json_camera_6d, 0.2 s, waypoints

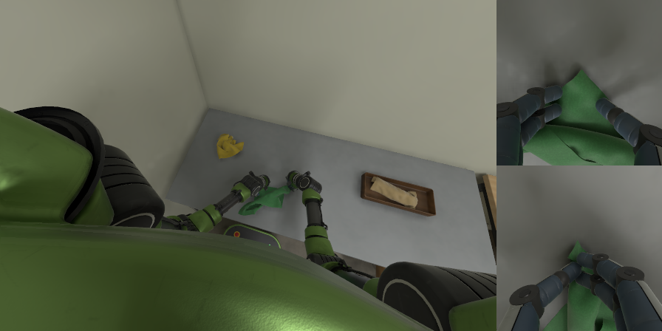R 239 109 1020, 3 33 94, 51 80 -30, 0, tips 0 -6 146, 12 6 148, -12 1 146. L 69 134 1022, 3 39 92, 79 -58 22, 38, tips 0 28 146, 12 -27 147, -12 -27 146. Base. Head 18 66. Camera 1804, 0 -41 -91
{"right": {"position": [0.239, 0.109, 1.020], "rotation": [0.859, -0.491, 0.146, 0.511, 0.804, -0.303], "gripper": 0.000, "thumb": [0.000, -0.006, 0.146], "index": [0.012, 0.006, 0.148], "middle": [-0.012, 0.001, 0.146]}, "left": {"position": [0.069, 0.134, 1.022], "rotation": [-0.617, -0.719, 0.319, 0.786, -0.577, 0.220], "gripper": 0.038, "thumb": [0.000, 0.028, 0.146], "index": [0.012, -0.027, 0.147], "middle": [-0.012, -0.027, 0.146]}, "base": [0.000, 0.000, 0.000], "head": [0.310, 1.145]}

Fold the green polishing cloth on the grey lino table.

{"right": {"position": [0.239, 0.109, 1.020], "rotation": [0.859, -0.491, 0.146, 0.511, 0.805, -0.302], "gripper": 0.000, "thumb": [0.000, 0.002, 0.142], "index": [0.012, -0.003, 0.144], "middle": [-0.012, -0.002, 0.144]}, "left": {"position": [0.069, 0.137, 1.026], "rotation": [-0.617, -0.719, 0.320, 0.786, -0.577, 0.220], "gripper": 0.038, "thumb": [0.000, 0.028, 0.146], "index": [0.012, -0.027, 0.147], "middle": [-0.012, -0.026, 0.147]}, "base": [0.000, 0.000, 0.000], "head": [0.310, 1.145]}
